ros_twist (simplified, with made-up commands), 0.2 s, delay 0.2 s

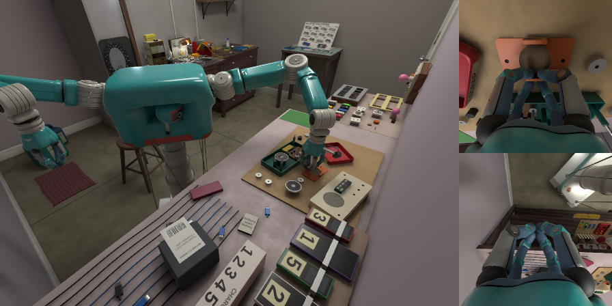R 369 -318 177, 0 0 -100, 3 100 0, 5, tips 0 -9 124, 9 0 124, 0 9 123, -9 0 123. L 392 567 25, 1 0 -100, 96 -28 1, 13, tips 0 14 122, 13 0 122, 0 -13 121, -12 0 122. Base. Camera 984 138 598, -79 13 -60, 18 98 -2

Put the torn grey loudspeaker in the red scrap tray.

right_twist: {linear: {x: 0.000, y: 0.000, z: 0.000}, angular: {x: 0.00, y: 0.00, z: 0.00}}
right_gripper: {position: 0.004}
right_thumb: {thumb_x: 0.000, thumb_y: 0.000, thumb_z: 0.000}
right_index: {index_x: 0.000, index_y: 0.000, index_z: 0.000}
right_middle: {middle_x: 0.000, middle_y: 0.000, middle_z: 0.000}
right_ring: {ring_x: 0.000, ring_y: 0.000, ring_z: 0.000}
left_twist: {linear: {x: -0.002, y: 0.001, z: 0.125}, angular: {x: 0.00, y: 0.00, z: 0.00}}
left_gripper: {position: 0.064}
left_thumb: {thumb_x: 0.000, thumb_y: 0.012, thumb_z: 0.001}
left_index: {index_x: 0.015, index_y: 0.000, index_z: 0.001}
left_middle: {middle_x: 0.000, middle_y: -0.015, middle_z: 0.001}
left_ring: {ring_x: -0.020, ring_y: 0.000, ring_z: 0.001}
cmd_vel: {linear: {x: 0.000, y: 0.000}, angular: {z: 0.00}}
